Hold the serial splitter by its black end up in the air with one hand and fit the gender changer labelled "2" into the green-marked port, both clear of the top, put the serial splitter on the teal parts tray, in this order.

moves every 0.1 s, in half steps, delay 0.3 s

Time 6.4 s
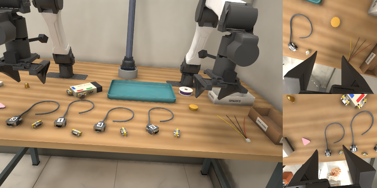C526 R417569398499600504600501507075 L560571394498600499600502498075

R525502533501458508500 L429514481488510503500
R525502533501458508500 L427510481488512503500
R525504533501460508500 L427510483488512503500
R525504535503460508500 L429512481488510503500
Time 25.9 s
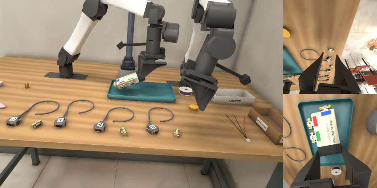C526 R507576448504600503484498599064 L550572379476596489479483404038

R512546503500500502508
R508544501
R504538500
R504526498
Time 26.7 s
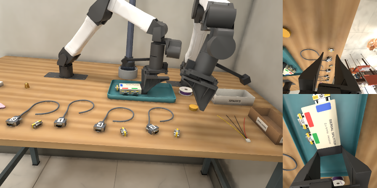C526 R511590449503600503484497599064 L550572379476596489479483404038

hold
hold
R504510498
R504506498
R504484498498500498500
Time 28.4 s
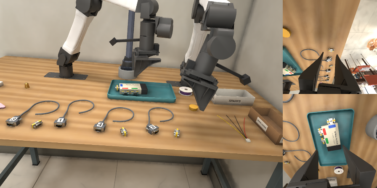C526 R498570444504600502485498599075 L550572379476596489479483404038

hold
hold
hold
hold
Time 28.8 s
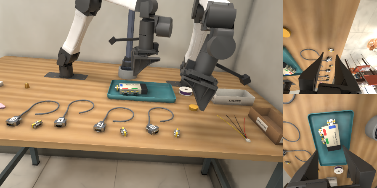C526 R498569444504600502485498599075 L550572379476596489479483404038

hold
hold
hold
hold
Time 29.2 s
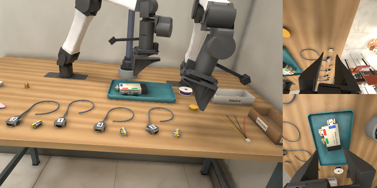C526 R498569444504600502485498599075 L550572379476596489479483404038

hold
hold
hold
hold
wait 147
done
